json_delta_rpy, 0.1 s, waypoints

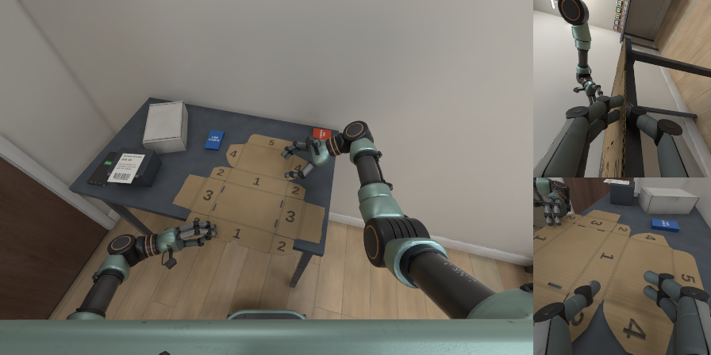R 604 -72 835, 3 82 -58, 99 4 11, 59, tips 0 -39 145, 12 37 146, -12 38 147. L 386 165 784, 27 -96 -9, -18 5 -98, 0, tips 0 7 144, 12 -5 145, -12 -8 146. Base. Head 0 55. Camera 125 0 1444, 57 0 -82, 0 -100 0

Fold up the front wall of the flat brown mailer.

{"right": {"position": {"x": 0.0, "y": 0.2, "z": 0.0}, "rotation": {"roll": -0.2, "pitch": 0.5, "yaw": -0.5}, "thumb": {"thumb_x": 0.0, "thumb_y": 0.1, "thumb_z": 0.0}, "index": {"index_x": 0.0, "index_y": 0.4, "index_z": 0.0}, "middle": {"middle_x": 0.0, "middle_y": -0.3, "middle_z": 0.0}}, "left": {"position": {"x": -0.4, "y": 3.0, "z": 6.0}, "rotation": {"roll": 1.2, "pitch": 4.0, "yaw": -0.2}, "thumb": {"thumb_x": 0.0, "thumb_y": -25.6, "thumb_z": -17.1}, "index": {"index_x": 0.0, "index_y": 18.2, "index_z": -10.3}, "middle": {"middle_x": 0.0, "middle_y": 22.3, "middle_z": -12.3}}, "base": {"forward": 0.0, "left": 0.6, "turn_left": 0.0}, "head": {"pan": 0.7, "tilt": 0.1}}
